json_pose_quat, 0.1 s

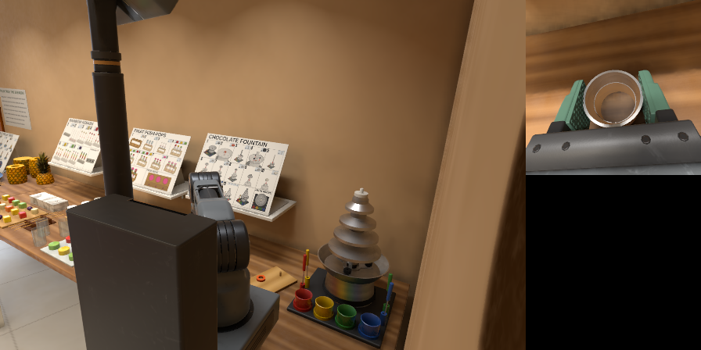R 585 315 37, 93 -6 -37, -7 -100 0, 57. Base. Camera -481 -359 727, 86 42 -28, 44 -90 4
{"arm": {"position": [0.585, 0.315, 0.037], "rotation": [0.018, 0.828, -0.027, 0.560], "gripper": 0.057}, "base": [0.000, 0.000, 0.000]}

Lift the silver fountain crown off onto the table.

{"arm": {"position": [0.586, 0.314, 0.035], "gripper": 0.047}}
